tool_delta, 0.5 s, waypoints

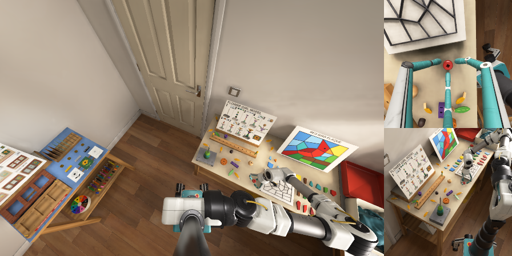R 509 1138 143, 0 100 0, -92 0 -40, 41, tips 0 -27 199, 23 13 200, -23 13 199. Base. Camera 1155, -1 87 49, 100 1 0

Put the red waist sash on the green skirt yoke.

R501500507500500500493t500505500i496497500m504498500 B500500500
